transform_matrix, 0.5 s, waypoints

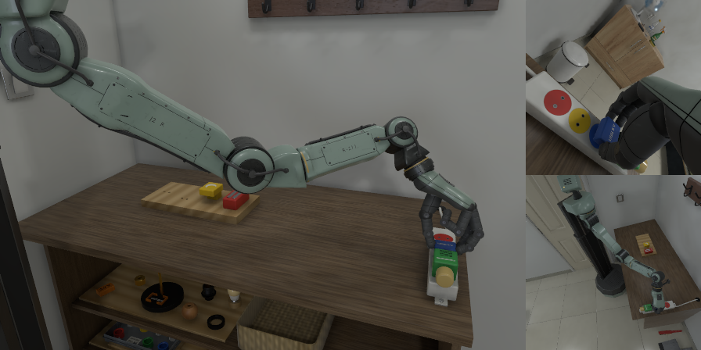R 822 -142 874, -15 -21 -97, 76 -64 2, 37, tips 19 27 148, 31 83 150, 8 84 149, -14 51 67. Base. Camera 223 -778 1347, 26 90 -36, 96 -29 -3
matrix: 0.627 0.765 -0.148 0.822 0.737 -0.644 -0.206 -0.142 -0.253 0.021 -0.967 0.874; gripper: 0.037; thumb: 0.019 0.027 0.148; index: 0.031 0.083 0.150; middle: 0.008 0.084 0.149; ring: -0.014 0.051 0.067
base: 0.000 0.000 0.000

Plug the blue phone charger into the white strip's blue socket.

matrix: 0.627 0.765 -0.147 0.822 0.737 -0.644 -0.207 -0.142 -0.253 0.021 -0.967 0.867; gripper: 0.023; thumb: 0.025 0.070 0.132; index: 0.028 0.058 0.143; middle: 0.007 0.064 0.141; ring: -0.014 0.051 0.068
